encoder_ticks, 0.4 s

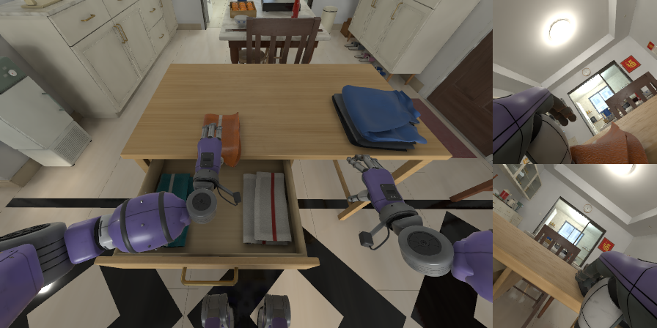R joints 62 85 -86 129 -52 -58 124, 437 -309 780, 62 -1 -79, 79 0 62, 96, tips 15 -12 123, 21 105 124, 4 106 125, -12 107 122. L joints 63 38 -76 111 -57 -71 99, 555 88 803, 83 0 -56, -56 0 -83, 84, tips 15 2 124, 21 -96 126, 4 -99 126, -12 -96 121. Torso joints 344. Base. Head 0 54. Camera 182 0 1214, 58 0 -81, 0 -100 0
2750,3017,1065,3516,1453,1392,3464,96,15,-12,123,21,105,124,4,106,125,-12,107,122,2769,2482,1178,3306,1405,1243,3173,84,15,2,124,21,-96,126,4,-99,126,-12,-96,121,344,0,0,2048,2048,2668

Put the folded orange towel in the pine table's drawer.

2750,3017,1064,3516,1453,1392,3464,96,15,-11,123,21,105,124,4,105,125,-12,107,122,2766,2483,1178,3309,1403,1240,3172,72,15,-5,125,21,-89,126,4,-90,126,-12,-88,121,344,0,0,2048,2047,2668
